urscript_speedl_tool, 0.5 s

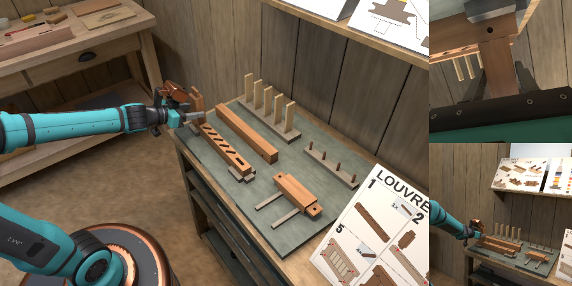R -122 650 834, 79 33 51, -54 0 84, 51. Base. Camera 771, -6 70 72, 100 9 0

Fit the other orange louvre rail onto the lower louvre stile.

speedl(in_tool([-0.002, 0.000, -0.018, 0.00, 0.00, 0.00]), a=5)
rq_move(102)
set_base([0.000, 0.000, 0.000])
